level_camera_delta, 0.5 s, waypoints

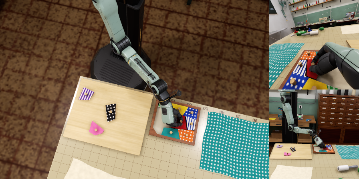R 276 1377 187, 68 71 -19, -28 1 -96, 0, tips 19 42 149, 22 69 151, 8 52 84, -13 49 74. Camera 1411, 1 96 27, 100 -1 0

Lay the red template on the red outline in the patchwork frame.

R508502497500500500501t501504499i500496499m500500501r500500500
